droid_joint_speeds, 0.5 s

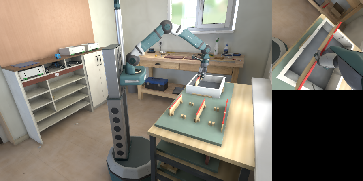R joints -6 43 83 52 -51, 600 40 118, -30 -50 -81, 45 67 -59, 0, tips 41 80 90, 22 65 126, 5 40 64. Torso joints 710. Base. Camera 240 -1249 588, -12 91 -40, 99 11 -6

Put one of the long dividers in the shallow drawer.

[0.00, 0.03, 0.01, -0.05, 0.00, 1.00, 0.000, 0.000, 0.000, 0.000, 0.000, 0.000, 0.000, 0.000, 0.000, 0.000, 0.000, 0.000, 0.000]
